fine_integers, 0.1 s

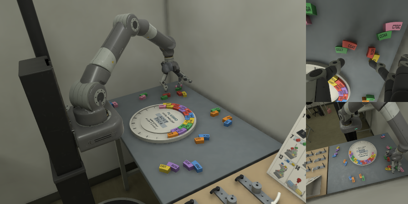R 647 327 82, 2 -8 -100, 100 -1 2, 71, tips 0 -48 176, 30 122 159, 0 46 178, -30 122 159. Base. Camera -64 -889 720, 37 80 -47, 88 -46 -9
64650,32673,8205,21816,21545,-625,7125,0,-4844,17588,3034,12247,15902,0,4611,17794,-3034,12234,15914,0,0,0

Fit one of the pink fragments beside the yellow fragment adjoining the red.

66792,34501,8129,17514,24989,-447,7191,0,-4940,17590,3034,12570,15584,0,4700,17793,-3034,12563,15590,1,0,0
